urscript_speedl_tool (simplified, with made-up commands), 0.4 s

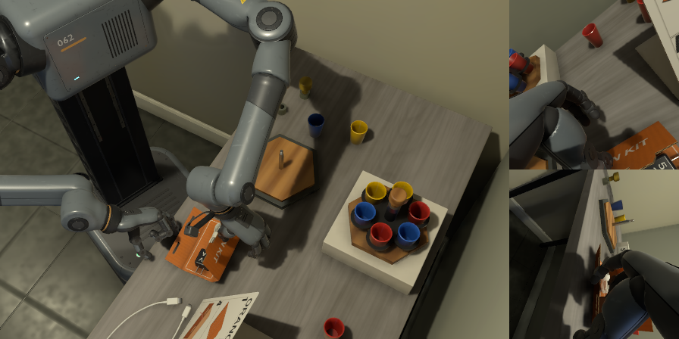R -240 1280 573, 44 79 -43, 78 -10 62, 45, tips 16 5 121, 27 88 123, 6 44 75, -13 41 67. L -56 1218 544, -20 97 11, -91 -22 34, 50, tips 17 -14 123, 27 -80 125, 6 -80 124, -16 -80 121. Camera 1307, -2 86 52, 100 2 0

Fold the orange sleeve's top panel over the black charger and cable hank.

right: speedl(in_tool([0.000, 0.000, 0.000, 0.00, 0.00, 0.00]), a=5)
right: rq_move(134)
right: set_thumb([0.000, 0.000, 0.000])
right: set_index([0.000, 0.000, 0.000])
right: set_middle([0.000, 0.000, 0.000])
right: set_ring([0.000, 0.000, 0.000])
left: speedl(in_tool([-0.001, 0.075, 0.081, -0.29, -0.05, 0.05]), a=5)
left: rq_move(122)
left: set_thumb([-0.002, 0.001, 0.000])
left: set_index([0.000, 0.000, 0.000])
left: set_middle([0.000, 0.000, 0.000])
left: set_ring([0.000, 0.000, 0.000])
